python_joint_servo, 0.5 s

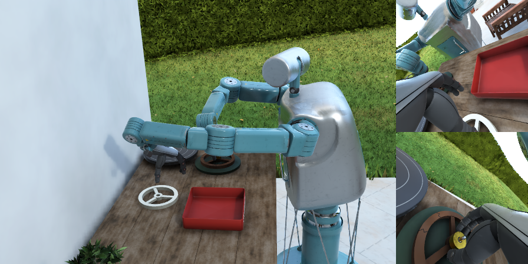R joints 117 -6 -102 79 -69 115 13, 450 -15 47, 0 0 -100, -33 -94 0, 38, tips 15 20 125, 23 73 125, 6 73 125. L joints 120 33 -106 42 135 -115 -120, 571 314 126, 0 0 -100, 72 70 0, 88, tips 15 5 125, 24 -98 125, 7 -99 125. Torso joints 162. Base. Camera 208 1506 800, 19 -90 -38, -98 -18 -6
right.servo_j([2.036, -0.108, -1.785, 1.387, -1.196, 2.014, 0.235])
right.gripper.move(0.038)
right.move_thumb(0.015, 0.020, 0.125)
right.move_index(0.023, 0.073, 0.125)
right.move_middle(0.006, 0.073, 0.125)
left.servo_j([2.093, 0.581, -1.844, 0.728, 2.357, -2.011, -2.100])
left.gripper.move(0.088)
left.move_thumb(0.015, 0.005, 0.125)
left.move_index(0.024, -0.098, 0.125)
left.move_middle(0.007, -0.099, 0.125)
torso.move(0.162)
base.move(0.000, 0.000, 0.000)

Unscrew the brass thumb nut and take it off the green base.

right.servo_j([2.002, 0.043, -1.796, 1.248, -0.809, 1.773, 1.016])
right.gripper.move(0.039)
right.move_thumb(0.015, 0.019, 0.125)
left.servo_j([2.094, 0.582, -1.843, 0.729, 2.357, -2.012, -2.099])
left.move_middle(0.007, -0.098, 0.125)
